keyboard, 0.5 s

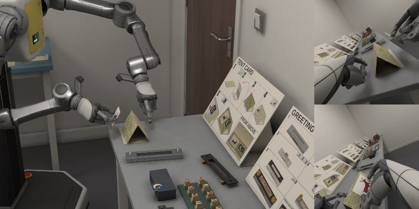R -175 886 1830, 90 39 19, 20 2 -98, 31, tips 14 18 125, 16 82 124, 7 48 68, -11 46 60. L -53 941 1928, 4 98 -21, -45 21 87, 0, tips 27 -85 102, 31 -118 131, 5 -44 71, -11 -41 63. Base. Camera 969, 0 42 91, 100 1 0

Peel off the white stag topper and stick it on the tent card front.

R> d8 f11 w2 x15 thumb 2 1 -1 index -1 2 1 L> f4 s1
